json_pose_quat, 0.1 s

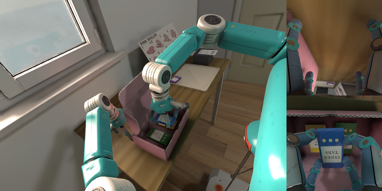R 428 44 841, 0 -1 -100, 65 76 -1, 60, tips 0 -44 123, 28 0 123, 0 30 122, -41 0 123. L 589 107 782, -4 -38 -92, 65 69 -32, 126, tips 0 72 123, 73 0 123, 0 -73 123, -73 0 123. Base. Camera 205 341 1273, 57 -55 -61, -78 -59 -20
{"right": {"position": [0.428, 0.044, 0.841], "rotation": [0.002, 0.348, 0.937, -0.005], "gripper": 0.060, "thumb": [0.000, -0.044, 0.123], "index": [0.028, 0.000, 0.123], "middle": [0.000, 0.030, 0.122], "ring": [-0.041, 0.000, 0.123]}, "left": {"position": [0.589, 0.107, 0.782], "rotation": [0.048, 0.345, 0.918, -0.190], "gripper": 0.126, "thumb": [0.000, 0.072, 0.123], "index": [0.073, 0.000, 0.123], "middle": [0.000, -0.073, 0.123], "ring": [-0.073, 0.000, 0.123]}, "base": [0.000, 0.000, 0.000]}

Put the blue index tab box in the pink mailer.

{"right": {"position": [0.445, 0.071, 0.815], "rotation": [0.003, 0.347, 0.938, -0.002], "gripper": 0.046, "thumb": [0.000, -0.034, 0.122], "index": [0.012, -0.001, 0.118], "middle": [0.000, 0.016, 0.118], "ring": [-0.024, -0.001, 0.119]}}
